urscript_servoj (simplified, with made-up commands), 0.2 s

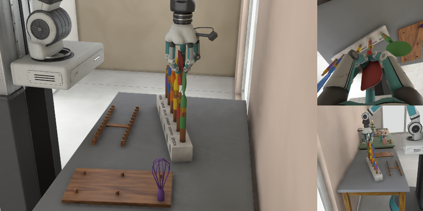R joints 1 10 115 0 54 154, 515 -8 274, 0 0 -100, -90 -43 0, 8, tips 0 -12 143, 10 -5 143, 7 11 144, -6 10 145, -10 -5 143. Torso joints 663. Base. Camera 723 -1164 669, -22 89 -41, 97 24 0
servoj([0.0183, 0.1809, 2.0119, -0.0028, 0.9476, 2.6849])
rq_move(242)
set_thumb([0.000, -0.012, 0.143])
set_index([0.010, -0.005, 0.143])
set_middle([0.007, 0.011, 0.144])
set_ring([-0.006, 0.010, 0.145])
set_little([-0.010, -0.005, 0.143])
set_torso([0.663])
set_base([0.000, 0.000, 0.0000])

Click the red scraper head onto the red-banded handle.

servoj([0.0163, 0.1989, 2.0199, -0.0040, 0.9230, 2.7575])
rq_move(238)
set_thumb([0.000, -0.016, 0.144])
set_index([0.014, -0.002, 0.144])
set_middle([0.008, 0.010, 0.144])
set_ring([-0.008, 0.009, 0.144])
set_little([-0.015, -0.002, 0.145])
set_base([0.000, 0.000, -0.0001])
